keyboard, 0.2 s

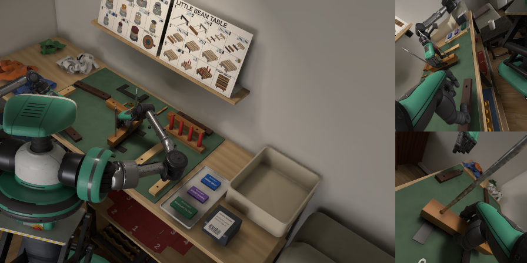R -172 1341 1432, -1 100 6, -85 -4 53, 32, tips 16 25 124, 21 72 125, 4 73 125, -13 72 122, -28 73 109. L -480 1291 1418, 0 100 0, -97 0 24, 26, tips 16 -18 106, 16 -76 108, 6 -43 74, -10 -40 66, -21 -39 60. Base. Camera 2232, 9 67 74, 99 -14 0

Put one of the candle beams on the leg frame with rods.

R> a1 w1 k1 x15 thumb 0 2 -2 index -1 -3 -2 middle 0 -4 -1 ring 0 -1 0 little 0 -5 0
